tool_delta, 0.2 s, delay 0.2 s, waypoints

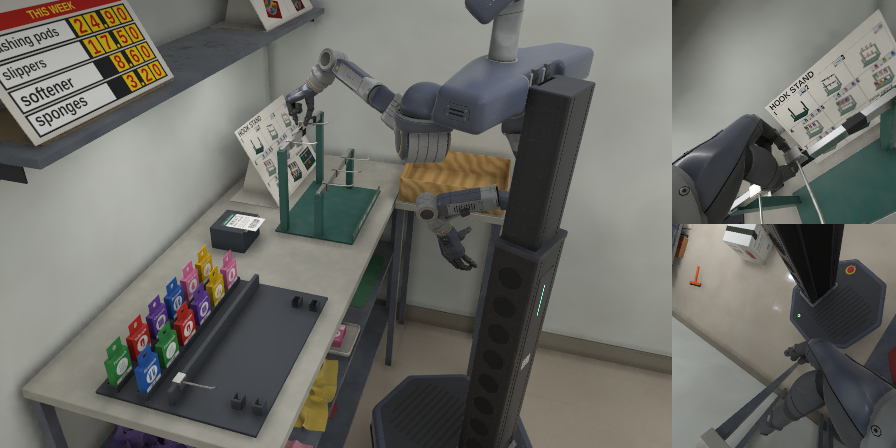R 440 966 1491, 68 43 59, 8 76 -65, 96, tips 15 -12 123, 21 106 124, 4 106 125, -13 107 122, -28 104 102. L -106 627 1696, -1 100 0, 94 2 -35, 6, tips 19 -31 124, 19 -59 126, 6 -45 63, -10 -43 56, -22 -42 51. Base. Camera 944, 1 51 86, 100 -1 0

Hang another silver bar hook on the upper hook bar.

R500500500500500500500 L500500510500500500494t502480493i501520492m500501500r499500500l501501501 B500500500
